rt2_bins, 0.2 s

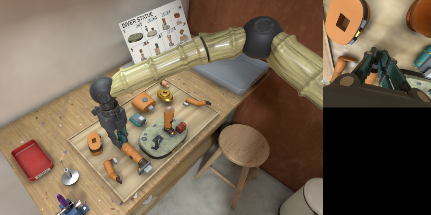R 808 65 31, -18 0 -98, 2 -100 -1, 15. Base. Camera 373 309 725, 47 -50 -73, -71 -71 3

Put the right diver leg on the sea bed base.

0 126 129 142 131 128 131 255 128 128 128
